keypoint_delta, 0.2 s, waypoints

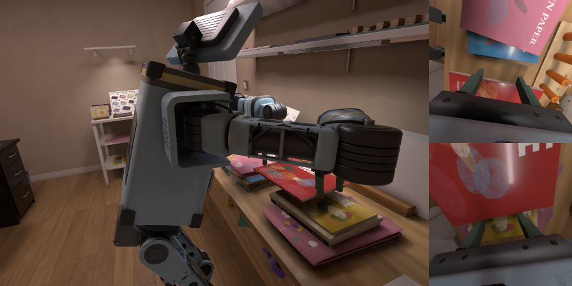R 334 407 681, 2 100 -5, 92 0 40, 70. L 218 407 951, -2 100 4, 92 0 40, 71. Base. Camera 535, -2 31 95, 100 7 0

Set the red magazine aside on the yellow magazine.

R518503456498499510490501505 L520502445503499488510501494
